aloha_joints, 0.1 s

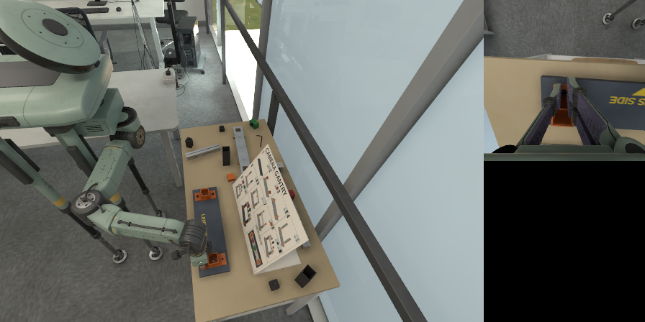R joints 103 92 -85 84 91 -95 -26, 509 -509 39, 0 -1 -100, -12 99 -1, 9. Torso joints 621. Base. Camera 587 -794 939, 12 64 -76, 99 -14 4
[1.796, 1.600, -1.486, 1.467, 1.584, -1.652, -0.452, 0.07, 0.621, 0.000, 0.000, 0.000]

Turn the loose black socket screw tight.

[1.795, 1.595, -1.481, 1.463, 1.581, -1.660, -0.518, 0.16, 0.621, 0.000, 0.000, 0.000]
